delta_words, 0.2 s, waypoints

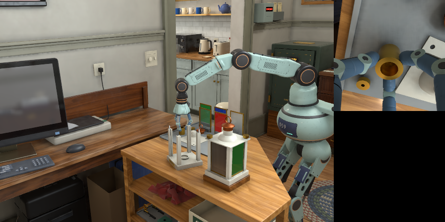R 68 645 1732, 0 100 0, 54 1 -84, 30, tips 0 -23 146, 20 11 146, -19 11 146. Base. Camera 693, -1 30 95, 100 3 0

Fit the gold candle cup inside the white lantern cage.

R up 1 tipaway 0 close 15t500516493i480489490m520489489 B500500500
